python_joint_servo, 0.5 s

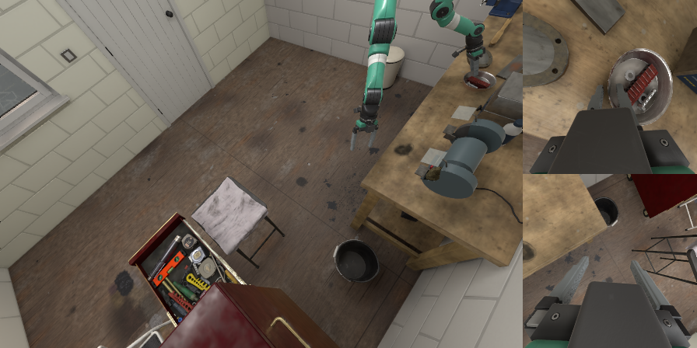R joints 27 58 4 0 -41 -27, 488 -449 169, 31 -16 -94, -3 -99 16, 80. L joints 65 -16 81 24 -43 -5, 167 396 32, 42 25 -87, 89 -32 34, 24. Torso joints 557. Base. Camera 1021 -875 1106, -51 -7 -86, 23 95 -21
right.servo_j([0.472, 1.005, 0.067, -0.001, -0.717, -0.471])
right.gripper.move(0.080)
left.servo_j([1.133, -0.273, 1.418, 0.418, -0.755, -0.089])
left.gripper.move(0.024)
torso.move(0.557)
base.move(0.000, 0.000, 0.000)

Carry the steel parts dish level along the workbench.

left.servo_j([1.187, -0.422, 1.710, 0.392, -0.908, -0.083])
left.gripper.move(0.032)
